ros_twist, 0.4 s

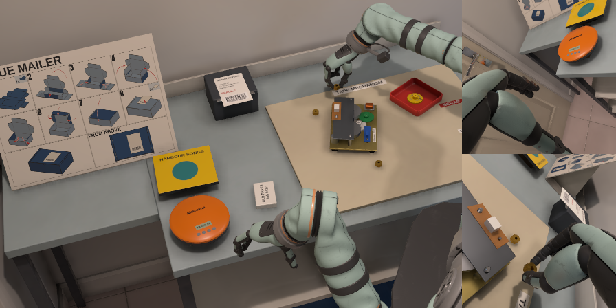R 455 -535 73, 1 0 -100, 88 48 1, 3, tips 13 28 104, 14 50 105, 6 37 54. L 392 102 194, 0 0 -100, -100 0 0, 81, tips 13 10 103, 18 -89 104, 3 -89 105. Base. Camera 83 775 1222, 33 -62 -71, -92 -39 -8

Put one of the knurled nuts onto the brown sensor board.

right_twist: {linear: {x: -0.035, y: 0.111, z: 0.049}, angular: {x: 0.00, y: 0.01, z: 0.66}}
right_gripper: {position: 0.000}
right_thumb: {thumb_x: 0.000, thumb_y: 0.000, thumb_z: 0.000}
right_index: {index_x: 0.000, index_y: 0.000, index_z: 0.000}
right_middle: {middle_x: 0.000, middle_y: 0.000, middle_z: 0.000}
left_twist: {linear: {x: 0.000, y: 0.000, z: 0.000}, angular: {x: 0.00, y: 0.00, z: 0.00}}
left_gripper: {position: 0.081}
left_thumb: {thumb_x: 0.000, thumb_y: 0.000, thumb_z: 0.000}
left_index: {index_x: 0.000, index_y: 0.000, index_z: 0.000}
left_middle: {middle_x: 0.000, middle_y: 0.000, middle_z: 0.000}
cmd_vel: {linear: {x: 0.000, y: 0.000}, angular: {z: 0.000}}
